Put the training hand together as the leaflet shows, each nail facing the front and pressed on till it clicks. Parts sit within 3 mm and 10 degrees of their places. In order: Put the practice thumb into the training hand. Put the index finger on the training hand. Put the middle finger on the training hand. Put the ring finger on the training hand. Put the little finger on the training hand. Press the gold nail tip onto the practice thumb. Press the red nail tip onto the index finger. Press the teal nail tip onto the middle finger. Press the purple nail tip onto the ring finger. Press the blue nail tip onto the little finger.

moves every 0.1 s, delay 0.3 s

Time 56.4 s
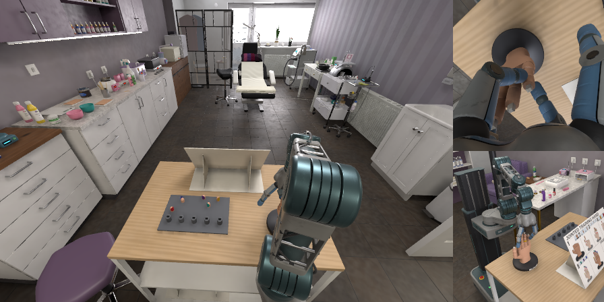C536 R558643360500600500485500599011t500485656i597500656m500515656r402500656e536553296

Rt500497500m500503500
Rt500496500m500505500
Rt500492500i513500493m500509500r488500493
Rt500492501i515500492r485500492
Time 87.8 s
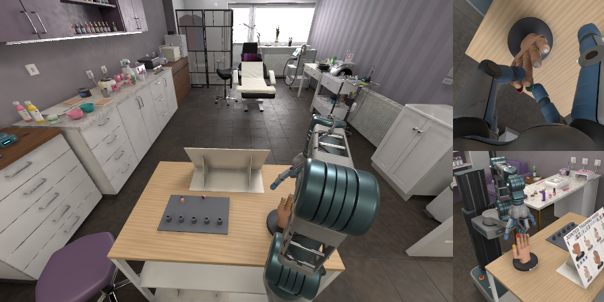C536 R570625358500600500514500599023t500479656i600500655m500521656r399500655e540553293

R444507521499455500500i510500492r493500494e491500511
R442517522500452501500i508500494r495500496e489500514
R442522522501453501500r497500497
R443526521500454501500i502500498
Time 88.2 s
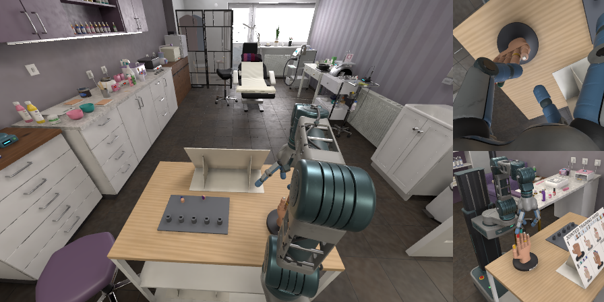C536 R555619364500600499471501596032t500474657i617500644m500525657r380500642e538553294

R444529521500454500500
R444531521501455500500
R445531521501456501500
R446533520501457501500
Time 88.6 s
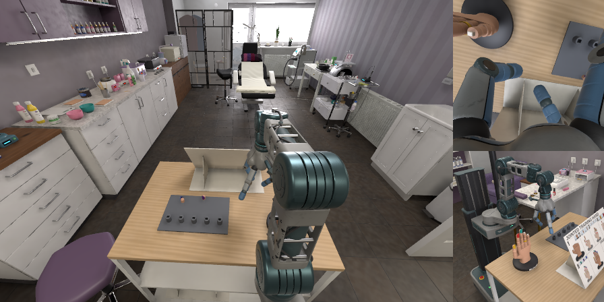C536 R530629374500600499416501554032t500475657i624500638m500525657r377500639e534554302

R447534521501457501500
R448535520501457501500
R448536520501458501500
R449538520501459501500
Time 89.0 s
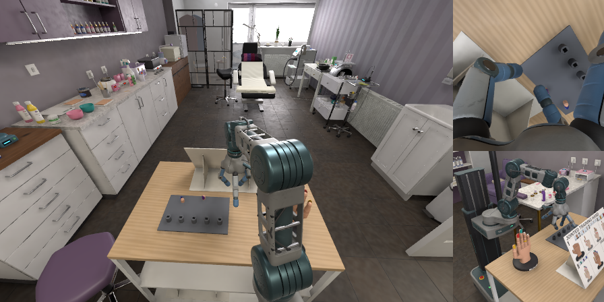C536 R507643383501600499400501492032t500475657i624500638m500525657r376500638e526557315

R451538519501460501500
R459536516501466501500
R467532514501473501500
R479525510501483501500
